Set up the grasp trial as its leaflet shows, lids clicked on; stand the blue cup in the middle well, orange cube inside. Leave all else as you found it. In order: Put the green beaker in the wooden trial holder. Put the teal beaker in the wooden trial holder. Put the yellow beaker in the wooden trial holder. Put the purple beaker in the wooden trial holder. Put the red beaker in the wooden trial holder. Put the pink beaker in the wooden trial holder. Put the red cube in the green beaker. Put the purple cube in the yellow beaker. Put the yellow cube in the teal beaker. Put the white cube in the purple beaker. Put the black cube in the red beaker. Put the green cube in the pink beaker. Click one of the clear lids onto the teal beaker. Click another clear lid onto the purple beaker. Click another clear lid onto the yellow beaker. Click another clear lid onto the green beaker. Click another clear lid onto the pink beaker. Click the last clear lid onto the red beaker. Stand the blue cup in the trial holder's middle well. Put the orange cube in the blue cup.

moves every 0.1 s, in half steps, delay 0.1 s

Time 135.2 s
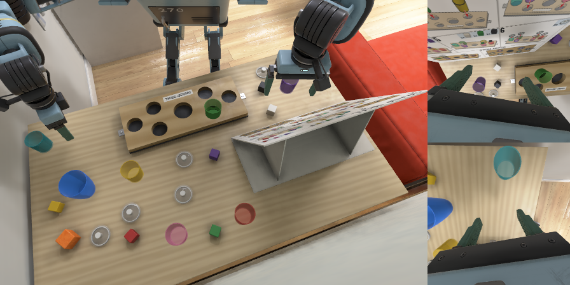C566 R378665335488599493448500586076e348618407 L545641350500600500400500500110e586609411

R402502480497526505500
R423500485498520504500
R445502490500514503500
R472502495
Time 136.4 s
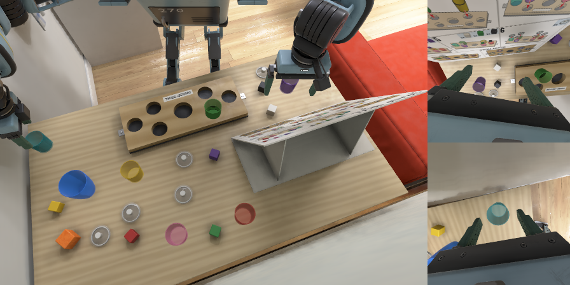C566 R357667330484599494466500594076e347618409 L545641350500600500400500500110e586610411

R500538497
R500536500
R500526500499500501460
R500516500499500501460
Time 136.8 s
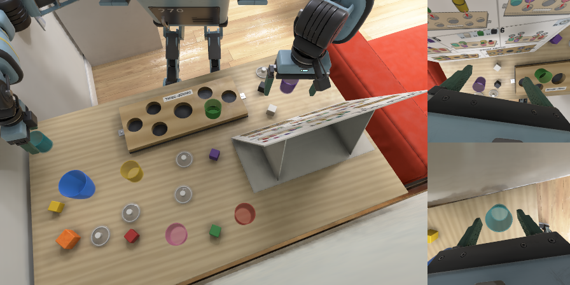C566 R357674330484599494466500594076e347622408 L545641350500600500400500500110e586610411

R500508500500500500460
R500502500500500500460
R500502500500500500490
R500500500500500500490
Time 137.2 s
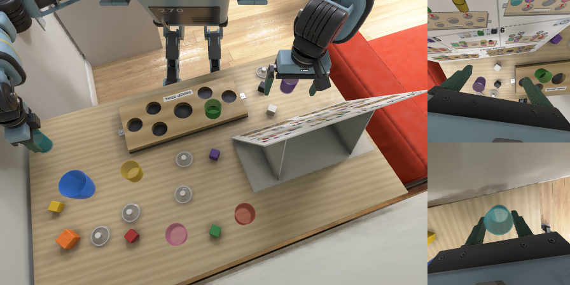C566 R357676330483598494465500594054e347623408 L545641350500600500400500500110e586610411

R500494500500500500490
R507478505500494500500
R520462514500486500500
R543458534500476500500
R565466549501466499500
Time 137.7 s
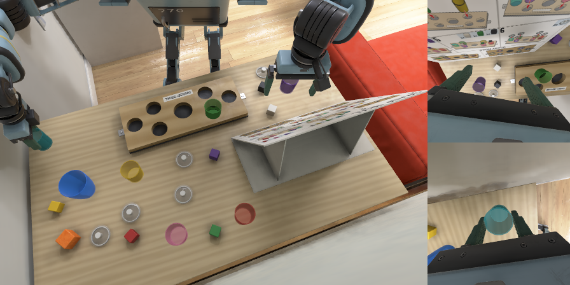C566 R360671332484598492459500591054e345620411 L545641350500600500400500500110e586610411

R576478558501462499500
R580486560501462499500e482488524
R581494562501462499500e488490516
R583498560501464499500e492490512
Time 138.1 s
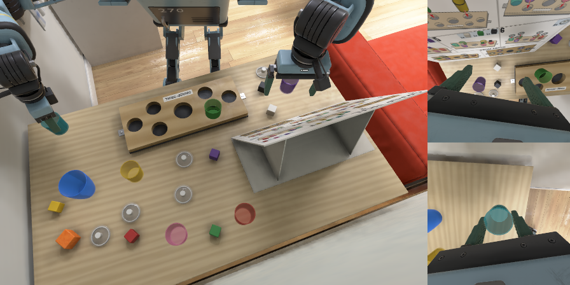C566 R374667343486598489438500578054e341618415 L545641350500600500400500500110e586610411

R584500559501464499500
R586500558501462499500
R589498552500462500500
R589500549500462500500
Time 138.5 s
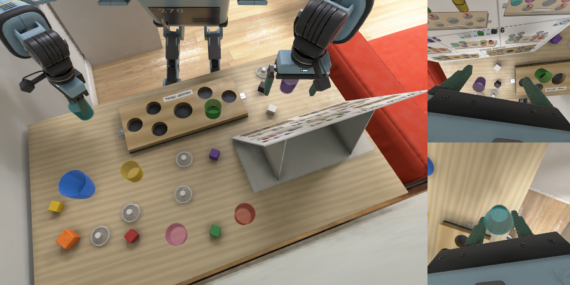C566 R392666355490598485419500558054e341616416 L545641350500600500400500500110e586610411

R592500544501462499500
R592498541501462499500e534486470
R597498537501462499500e545484463
R597500534500462500500e551486461
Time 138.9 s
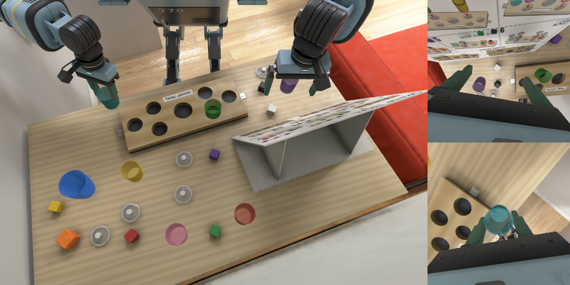C566 R415666366495598483404500529054e349614408 L545641350500600500400500500110e586609411

R599500530500462500500e559486458
R598498526500464500500
R601498523501464499500
R601500520501462499500
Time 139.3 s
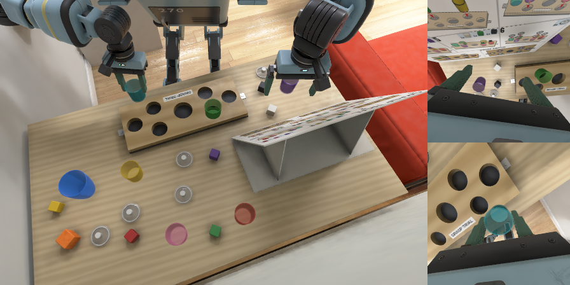C566 R434666372498598482400499505054e359611401 L545641350500600500400500500110e586609411

R601500515500462500500e580494464
R601500512499462499500e583492470
R603498508499462499500e584494474
R603498505499464499500
